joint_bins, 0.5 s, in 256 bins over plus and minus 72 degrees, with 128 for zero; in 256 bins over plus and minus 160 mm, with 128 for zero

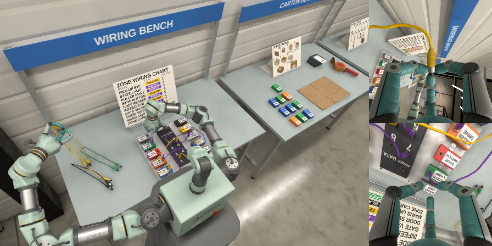R joints 88 17 -76 86 -140 127 113, 538 -52 164, 3 2 -100, 1 100 2, 34, tips 0 -25 146, 22 13 146, -22 12 147. L joints 123 80 -94 92 -53 59 -20, 526 373 487, 66 -73 -17, 52 28 81, 12, tips 0 17 131, 12 -7 131, -10 -5 130. Torso joints 372. Base. Camera -242 334 1332, 49 -40 -77, -54 -84 9

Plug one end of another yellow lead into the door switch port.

128 128 128 128 128 128 128 61 128 128 128 128 128 128 128 128 128 137 118 133 114 120 142 133 0 128 128 128 128 129 128 127 127 129 128 128 128 128
